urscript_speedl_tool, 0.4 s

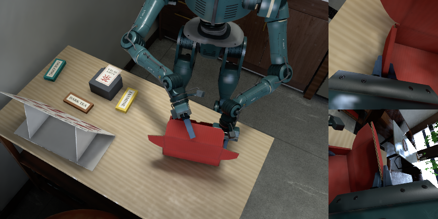R 115 1073 636, 35 52 -78, -14 -80 -59, 3. L 259 1292 685, -11 87 -47, -98 -1 21, 9. Base. Camera 1314, 1 82 57, 100 -1 0

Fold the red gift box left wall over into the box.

speedl(in_tool([-0.012, -0.020, 0.028, -0.96, 0.01, -0.58]), a=5) # right
rq_move(255) # right
speedl(in_tool([0.000, 0.000, 0.000, 0.00, 0.00, 0.00]), a=5) # left
rq_move(255) # left
set_base([0.000, 0.000, 0.000])
